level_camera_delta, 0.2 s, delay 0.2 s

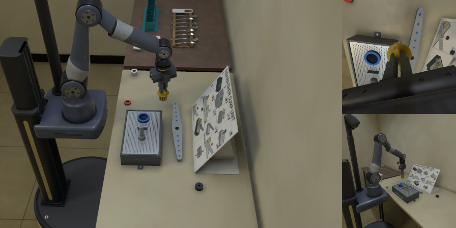R -12 1149 1370, 0 100 0, 91 0 40, 9. Base. Camera 1332, 1 69 73, 100 -2 0

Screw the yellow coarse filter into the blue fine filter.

R424512435499479500491 B500500500
